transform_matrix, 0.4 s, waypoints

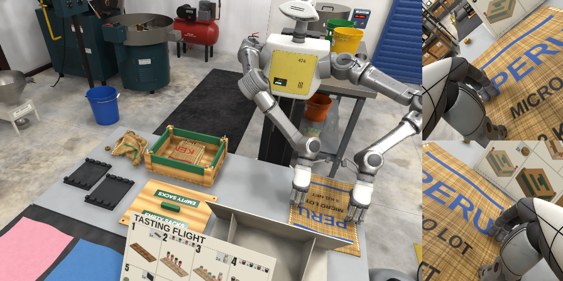R 650 160 18, 2 0 -100, 100 -4 2, 49, tips 13 18 134, 24 84 135, 6 84 135, -12 84 131. L 657 359 18, 2 0 -100, -100 4 -2, 49, tips 13 -18 134, 25 -84 135, 7 -83 135, -12 -85 131. Base. Camera 1537 53 918, -76 -25 -60, -33 94 2
right matrix: 0.035 0.999 0.019 0.650 0.999 -0.035 0.000 0.160 0.001 0.019 -1.000 0.018; gripper: 0.049; thumb: 0.013 0.018 0.134; index: 0.024 0.084 0.135; middle: 0.006 0.084 0.135; ring: -0.012 0.084 0.131
left matrix: -0.037 -0.999 0.018 0.657 -0.999 0.037 0.000 0.359 0.000 -0.018 -1.000 0.018; gripper: 0.049; thumb: 0.013 -0.018 0.134; index: 0.025 -0.084 0.135; middle: 0.007 -0.083 0.135; ring: -0.012 -0.085 0.131
base: 0.000 0.000 0.000

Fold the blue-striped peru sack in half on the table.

right matrix: 0.035 0.999 0.018 0.650 0.999 -0.035 -0.001 0.161 0.000 0.018 -1.000 0.015; gripper: 0.037; thumb: 0.014 0.024 0.134; index: 0.024 0.076 0.136; middle: 0.006 0.076 0.136; ring: -0.012 0.076 0.131
left matrix: -0.037 -0.999 0.016 0.657 -0.999 0.037 -0.001 0.359 0.001 -0.016 -1.000 0.016; gripper: 0.037; thumb: 0.014 -0.023 0.134; index: 0.025 -0.076 0.135; middle: 0.007 -0.076 0.135; ring: -0.012 -0.077 0.131
